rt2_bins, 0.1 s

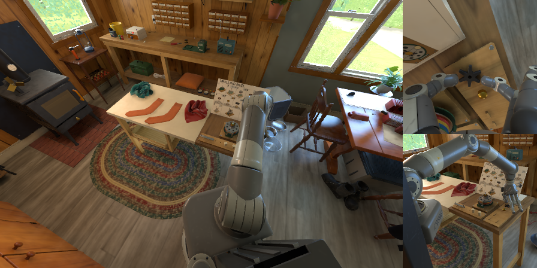R 605 -456 16, 0 1 -100, -93 -37 0, 45, tips 0 -35 158, 30 123 158, 0 33 160, -30 123 159. Base. Camera 12 137 894, 59 -16 -79, -26 -97 0

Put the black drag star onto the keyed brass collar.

0 128 128 127 128 128 128 179 128 128 128 128 128 128 128 128 128 128 128 128 128 128 128
